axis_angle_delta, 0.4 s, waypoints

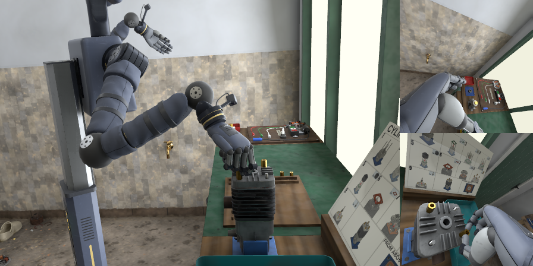R 179 -668 243, 0 0 -100, 27 -96 0, 2, tips 17 34 106, 18 58 108, 7 45 63, -10 42 56, -22 41 51. L 478 371 555, 64 -54 -54, -44 -84 32, 96, tips 15 12 123, 21 -106 124, 4 -106 125, -13 -107 122, -28 -104 102. Base. Camera -273 -1347 576, 45 86 -26, 88 -48 -7

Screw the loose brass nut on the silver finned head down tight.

right position: 0.1 0.2 -0.1; rotation: -0.01 0.01 -1.00 26.4; gripper: 0.0; thumb: 0.1 0.8 -0.4; index: 0.2 -1.0 -0.5; middle: 0.0 0.0 0.0; ring: 0.0 0.0 0.0; little: 0.0 0.0 0.0
left position: 0.1 0.0 0.0
base: 0.0 0.0 0.0
